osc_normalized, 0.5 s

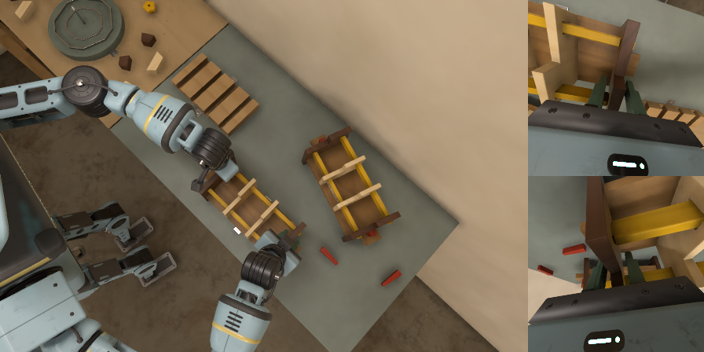R 552 -402 101, 53 9 -84, -17 99 0, 32. L 511 -139 123, 0 0 -100, -17 99 0, 32. Base. Camera 453 -418 1137, 14 19 -97, 81 -59 0

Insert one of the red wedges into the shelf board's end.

[-0.250, -0.049, 0.458, 0.000, 0.000, 0.000, 0.42, -0.034, 0.158, 0.425, 0.000, 0.000, 0.000, 0.42, 0.000, 0.000, 0.000]
